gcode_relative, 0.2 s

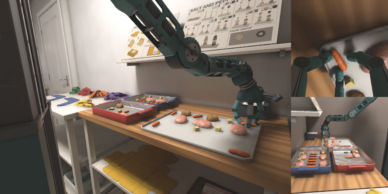R 640 -48 20, 0 0 -100, -90 44 0, 36, tips 0 -26 153, 23 13 153, -23 13 153. Base. Camera -15 -389 270, 45 87 -19, 88 -46 -5

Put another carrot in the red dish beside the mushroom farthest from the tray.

G91 G1 X0.0 Y0.0 Z0.0 A0.0 B0.0 C0.0 S28.1
M100 (thumb) 0.0 5.3 -0.1
M100 (index) -3.9 -2.2 -0.1
M100 (middle) 3.9 -2.9 0.0
